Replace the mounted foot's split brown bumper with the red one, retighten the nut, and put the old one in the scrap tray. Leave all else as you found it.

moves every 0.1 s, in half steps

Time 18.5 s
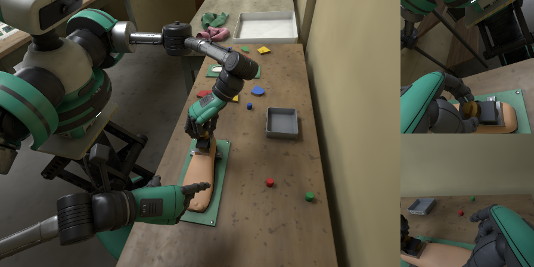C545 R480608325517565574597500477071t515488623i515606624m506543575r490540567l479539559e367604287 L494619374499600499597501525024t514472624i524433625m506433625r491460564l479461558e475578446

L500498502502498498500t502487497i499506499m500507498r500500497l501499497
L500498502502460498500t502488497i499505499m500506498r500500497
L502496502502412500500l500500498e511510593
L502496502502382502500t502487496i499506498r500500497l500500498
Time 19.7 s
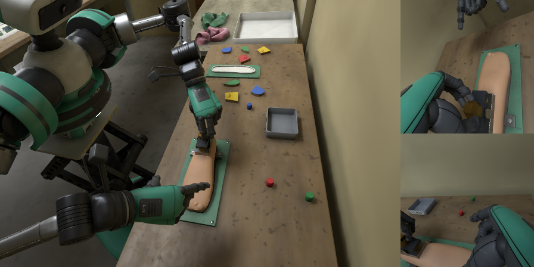C545 R480608325517564574597500477071t515488623i515606624m506543575r490540567l479539559e367604287 L493619374500600500451500587023t516472624i523433625m506435625r490459557l478458551e474569480

L504500498502390500500
L504500498502382502500
L504500498502376502500
L504500500502374500500i499506498m500504498
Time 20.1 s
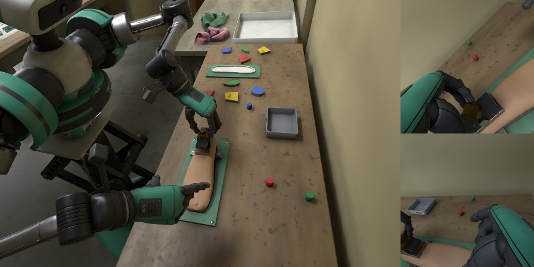C545 R480608325517565574597500477071t515488623i515606624m506543575r490540567l479539559e367604287 L493619374499600499403499526023t514473624i523435625m506436624r490457556l478458551e476566466

L502500500504372500500e497494382
L500502498506374502500e483466379
L498502496506374504500e465434378
L498500496504374504500t505482495i500504499m500505499
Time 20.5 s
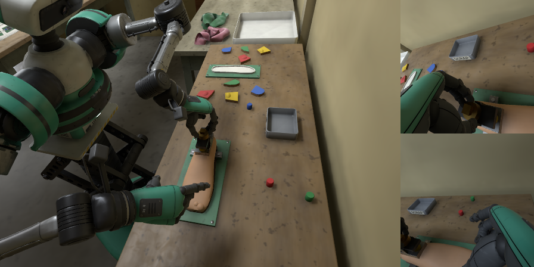C545 R480608325517565574597500477071t515488623i515606624m506543575r490540567l479539559e367604287 L494619374500600499419499441023t511473624i523435625m506435624r490457556l478458551e473559443

L498500498504398502500t503491498i500502499m500503499
L500502500502440502500t501501500i500501500m500501499
L500502500500500502500t500502500i499500500m500500499
L498500500500566502500t501502500i499499500e503456536
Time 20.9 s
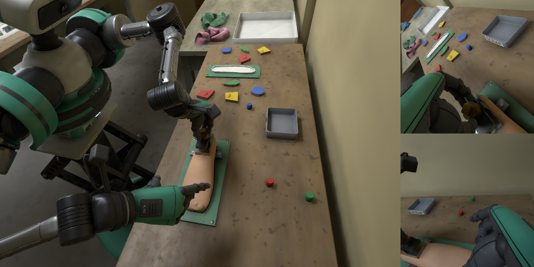C545 R480608325517564574597500477071t515488623i515606624m506543575r490540567l479539559e367604287 L494618374501600499452500412026t511474624i523434625m506433624r490457556l478458551e471561435

L498498500500608500500t501502500i500498500m500499500e505436566
L498496502500624500500t500503500i500498500m500498500
L500496502498626500500t501506500i500494500m500493500r500501504l501502502
L502498504498626500500t502505500i500494500m500494501l500501503
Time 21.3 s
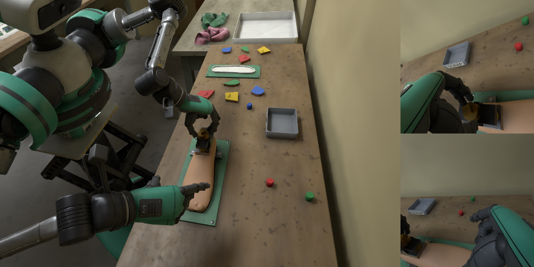C545 R480608325517564574597500477071t515488623i515606624m506543575r490540567l479539559e367604287 L494618374500600500403500476033t512478624i523430625m506430624r490457557l478458551e473552451

L502496502498626500500r500502507l501502506
L500496502498626500500t502501500l500501504e501520614
L500498502498618500500m501499500r500499503
L500498502496608500500r500500502l500500502e494526575
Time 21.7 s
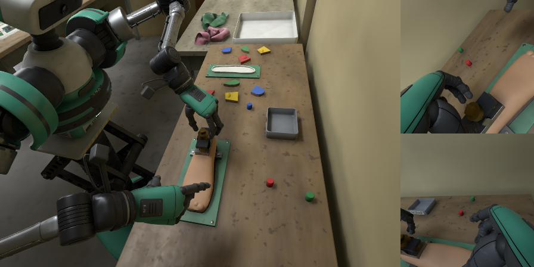C545 R480608325517564574597500477071t515488623i515606624m506543575r490540567l479539559e367604287 L494618374500600501420500560040t515481624i523426625m506426625r490459563l478460557e473555473

L502500500496600500500
L502500500496596500500r500501502l500500502
L502500500498592502500
L502498500498592502500e512568493
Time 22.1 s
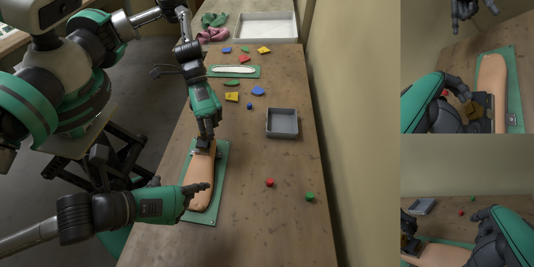C545 R480608325517564574597500477071t515488623i515606624m506543575r490540567l479539559e367604287 L494618374501600500476500597041t515481624i523426625m507425625r490459566l478460559e473563480

L502498500498598502500e516596471
L500502502496606500500t500499500m500501500
L500504502496616500500t500496500i501504500m500505500
L500502500496624498500t500496500
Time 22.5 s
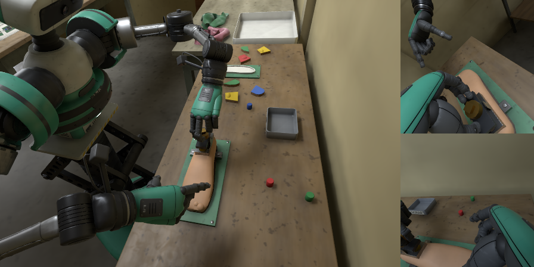C545 R480608325517565574597500477071t515488623i515606624m506543575r490540567l479539559e367604287 L494618375500600499546500589038t515480624i523427625m507427625r490459566l478460559e476578471

L498504498498628498500t500496500i500504500m500505500
L498504498498624498500t500497500i500504500m500505500
L498502500500588500500t500497500i500499500m499500500e489484401
L500502500502542500500t500497500m500498500
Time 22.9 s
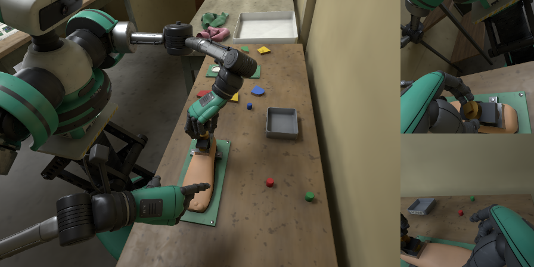C545 R480608325517564574597500477071t515488623i515606624m506543575r490540567l479539559e367604287 L494619374499600498596501528029t515476624i524431625m506432625r490459566l478460559e476579447

L502500502502510498500t500497500
L500500502502496498500t500497500m500499500
L500498502502458498500t500496500
L502498500504412500500t500499500m500501500e511510595
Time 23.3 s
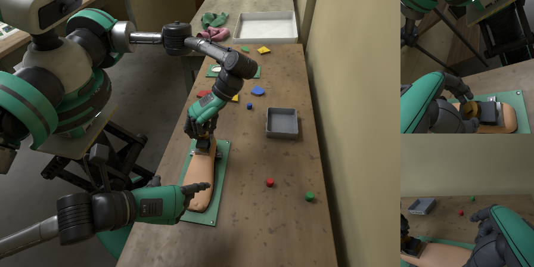C545 R480608325517564574597500477071t515488623i515606624m506543575r490540567l479539559e367604287 L494619374500600500594500533030t515473624i524428625m506429625r490459566l478460559e476578449

L500496502502382502500t501495499i499503500m500503499r500500499
L498496504502374502500t501489497i499507499m500507498r500500497l501500498
L498496502500378500500t502484495i499509498m500508497e490484611
L498498498500384500500t502486496r500500497l501499497
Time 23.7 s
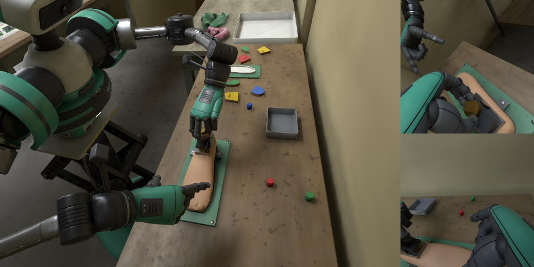C545 R480608325517564574597500477071t515488623i515606624m506543575r490540567l479539559e367604287 L494619375500600501539499592023t514469623i524430625m506432624r490459563l479460558e476578472

L500498498500390500500i499508498m499507498r500500497
L500498498500398500500t502486496l500500498
L500500498500402500500i499507499r500500497l500500498
L502500496500400500500m500504499l500500498
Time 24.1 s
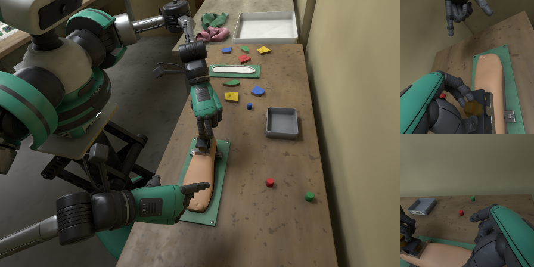C545 R480608325517564574597500477071t515488623i515606624m506543575r490540567l479539559e367604287 L494619375500600500467500594022t515470624i524431625m506434624r490460560l479460555e474570481

L502500496500396500500r500499497l500499498
L502500496500390500500
L504502496502382500500t503484495i499505499r499499498l500499498
L504502496502376500500
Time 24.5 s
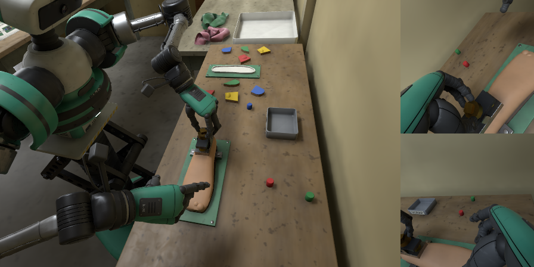C545 R480608325517565574597500477071t515488623i515606624m506543575r490540567l479539559e367604287 L493618374499600499411499546022t514471624i524433625m506435624r490459557l478459552e475566472

L504502496502374500500
L504502496504374502500r500499499l500500499e495486380
L502504496506374502500i499503499e479450379
L500504496506374502500t506483495r500498499e465434382
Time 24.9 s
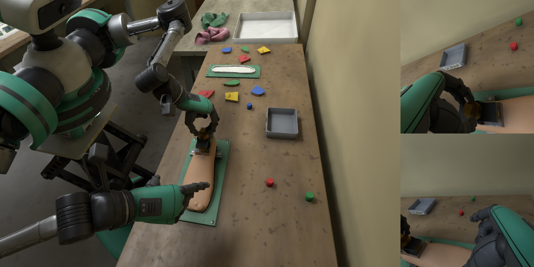C545 R480608325517565574597500477071t515488623i515606624m506543575r490540567l479539559e367604287 L493618374499600498404499471022t512472624i524433625m506435624r490458556l478458551e475561449

L502502496504374502500
L502502496504396502500t503492499i500502500m500502500r499500500
L502504498504438502500t500501500i500501500m500501500r500501500
L502504500502500502500t500502500i500501500m500501500
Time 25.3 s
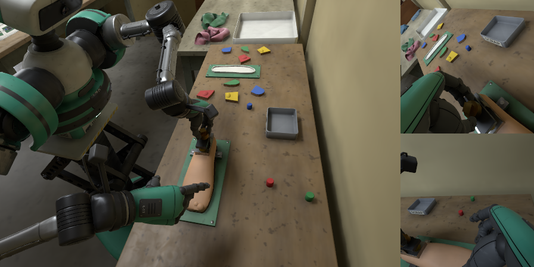C545 R480608325517565574597500477071t515488623i515606624m506543575r490540567l479539559e367604287 L494618374501600499455500411024t511471624i524432625m505433625r490457556l478458551e470560433

L502502500498566500500t501503500i500499500m500499500e505462540
L502498502498610500500t501502500i500498500m500499499e509446572
L500496504498624498500t500503500i500497500m500498499
L500496504500626498500t501507500i500495500m501494500r500501502l501502502
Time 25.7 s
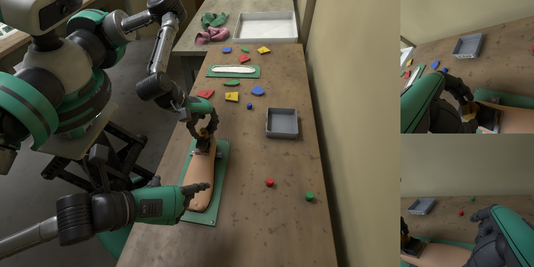C545 R480608325517564574597500477071t515488623i515606624m506543575r490540567l479539559e367604287 L494618374500600499411500455030t512476624i524430625m505432624r490458556l478458551e472553446

L502496504498626498500t502507500r500502506l501502505
L502496502498626500500r500501505l500501504e507508616
L500496502498626500500t502501500i500499500l500501503
L500496502498620500500r500500502l500500502e495524597
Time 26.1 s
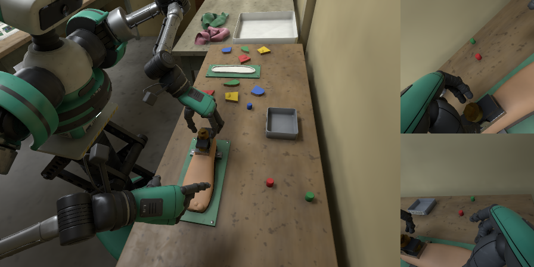C545 R480608325517564574597500477071t515488623i515606624m506543575r490540567l479539559e367604287 L494618374500600500409500542041t514482624i524426625m506426625r490459561l478461555e473554469

L502498502498608500500r500500502
L502500500498600500500m500499501r500500502l501500502
L502500500496596500500r500500502e500536530
L502498500496592502500r500500502l500500502
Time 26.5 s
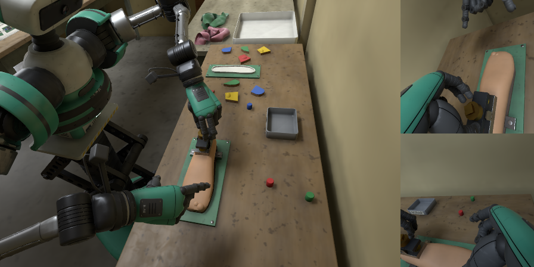C545 R480608325517564574597500477071t515488623i515606624m506543575r490540567l479539559e367604287 L493618374501600500461500592041t515481624i524426625m506425625r490459564l479461558e473560480

L502496500498592502500r500500502l500500502e512566493
L502498500498598502500e516600471
L502502502496606500500t500499501i500501501m500502500
L502504502496616500500t500496501i500504501m500505500
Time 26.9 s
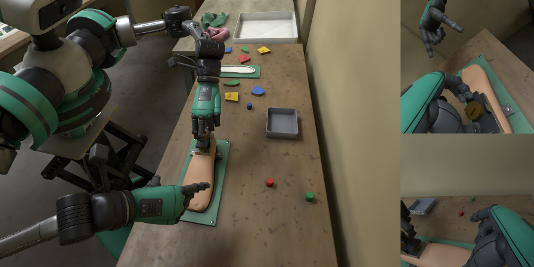C545 R480608325517565574597500477071t515488623i515606624m506543575r490540567l479539559e367604287 L494618374500600500527500596041t515481624i524426625m506425626r490459566l478461560e475576475

L500502500496624498500i500505500m500505500
L498504498498628498500t500495500i500507500m500505500
L498506498498624498500t500494500i500503500m500506500
L500502500500586500500m500501500
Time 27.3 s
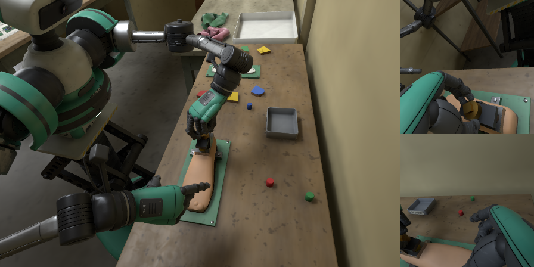C545 R480608325517565574597500477071t515488623i515606624m506543575r490540567l479539559e367604287 L494619374500600498591501541029t515475625i524431626m506432626r490459566l478461560e476579452

L500500502502538500500t500495500
Lt500497499i500504499m500502499
Lt501491497i499508498m500506498r500500499l501500498
Lt502488497i499509498m500508498r500500497
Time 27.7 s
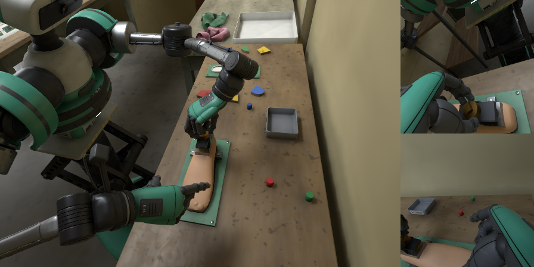C545 R480608325517565574597500477071t515488623i515606624m506543575r490540567l479539559e367604287 L494619374499600499597501525025t514473624i524433626m506432625r490459565l479461559e475579446

Lt502487497m500508498l501500497
L502498500500482498500t502485496i499509498r500500497e504494522
L502498502502436500500m499508497r500500497l501500497
L502496502502396500500t502484495
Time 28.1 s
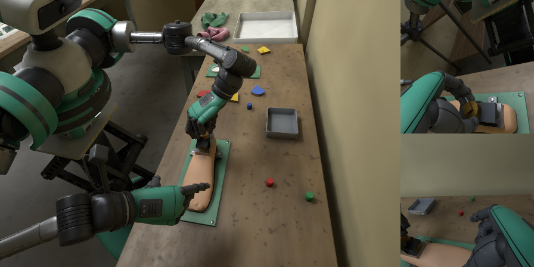C545 R480608325517564574597500477071t515488623i515606624m506543575r490540567l479539559e367604287 L494619374500600500591500542023t515472624i524433626m506433625r490459562l479461556e476579452

L502496502502378500500i498510497r500500497l500500498e503504626
L502496502502376500500m500508497l500500498
L502496500500380502500r500499497l500500498
L502496500500386500500e486462575
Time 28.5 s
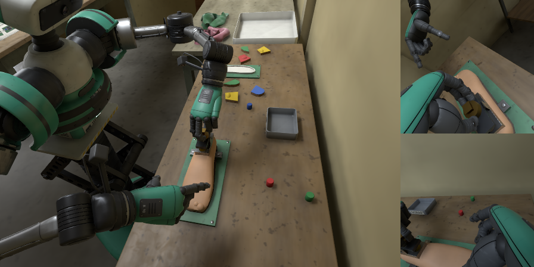C545 R480608325517564574597500477071t515488623i515606624m506543575r490540567l479539559e367604287 L494619374500600501529499596023t515471624i524433626m506434625r490459558l479461553e476578474

L502498500500394500500l500499499
L504498500500400500500r499499498l500499499
L504498500500400500500e498472502
L504498500502398498500
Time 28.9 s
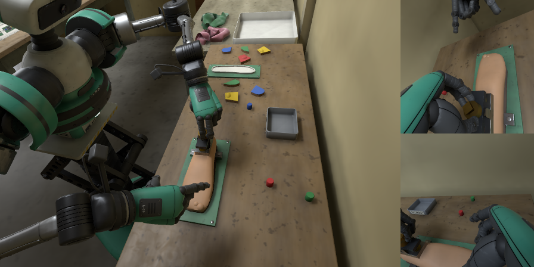C545 R480608325517564574597500477071t515488623i515606624m506543575r490540567l479539559e367604287 L493619374499600500459500591023t516472624i524433625m506435625r490458556l479460552e474570481

L504498500502394498500m500506498r500499499l500499499
L504498500502386500500
L504500500502378500500e511478409
L504500498502374500500
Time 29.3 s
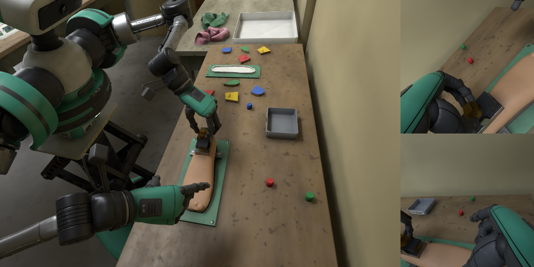C545 R480608325517565574597500477071t515488623i515606624m506543575r490540567l479539559e367604287 L493619374499600499407499536023t516473624i524435625m506436624r490457556l478459551e476566469

L502500498502374500500e501492384
L500500498504376502500i499506498l500499500e487468379
L498502498506376504500e471438382
L498502498504374502500e464446388
